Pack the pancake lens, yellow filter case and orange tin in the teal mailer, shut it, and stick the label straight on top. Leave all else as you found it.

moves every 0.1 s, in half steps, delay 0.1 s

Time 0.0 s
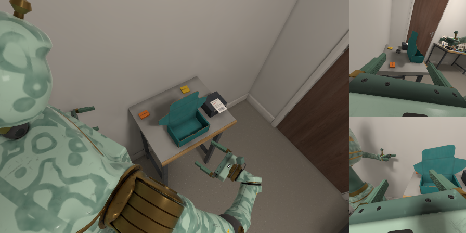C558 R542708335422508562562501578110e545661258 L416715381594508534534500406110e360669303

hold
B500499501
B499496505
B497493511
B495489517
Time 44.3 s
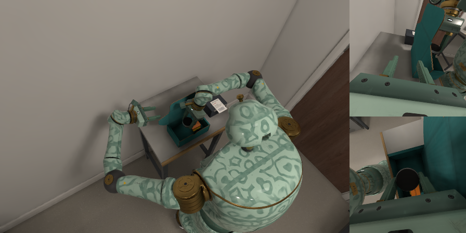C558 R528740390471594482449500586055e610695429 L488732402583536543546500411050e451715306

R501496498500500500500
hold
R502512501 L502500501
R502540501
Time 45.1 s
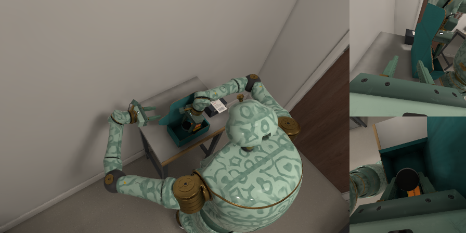C558 R528753390471594482448500586055e611702428 L488732402583536543546500411050e451715307

R498554504
R498538504
R499522502
R500508500
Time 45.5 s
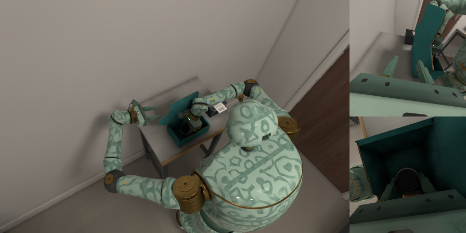C558 R527765391471594483448500586055e611709427 L488732402583536543546500411050e451715306

hold
hold
R501498498500500500510
R501498498500500500508
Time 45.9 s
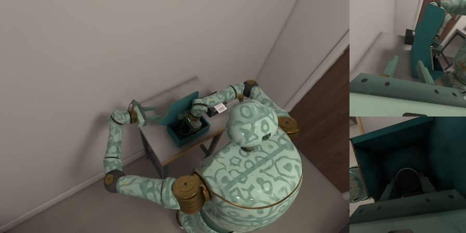C558 R527767392471594483448500586055e611709426 L488732402583536543546500411050e451715307

hold
hold
R503490499
R504472497
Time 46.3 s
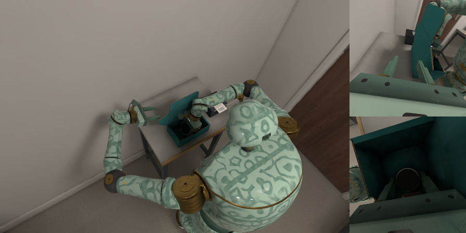C558 R527766391471594483448500586063e611709426 L488732402583536543546500411050e451715307

R503448495
R504426493
R513418493
R527422491
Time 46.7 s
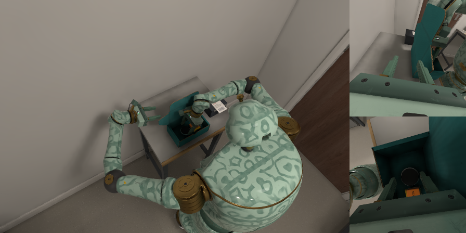C558 R528754390470594483448500586063e611704428 L488732402583536543546500411050e451715307

R550442490
R575472489
R584498489
R580516489
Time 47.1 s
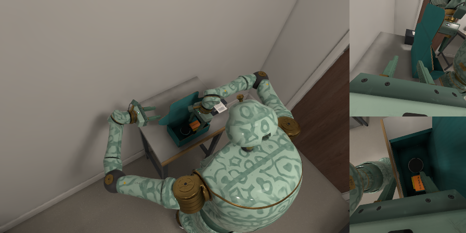C558 R540744389470594483449499586063e620697430 L488732402583536543546500411050e451715307

R558530492
R529544497
R510548498
R503544499
